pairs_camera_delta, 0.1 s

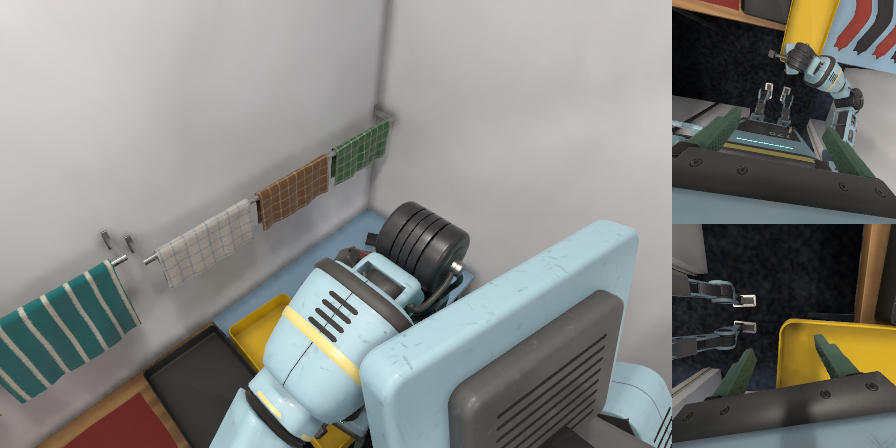R 7 486 949, -12 82 56, -85 -37 37, 79. L 81 171 563, -2 72 70, 73 -47 50, 110. Base. Camera 1099, 2 -72 -70

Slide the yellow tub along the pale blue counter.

R: position x=+23 y=-7 z=+10 rotation rx=-0.1 ry=+3.7 rz=+3.5 grip=-6 | L: position x=+0 y=+0 z=+0
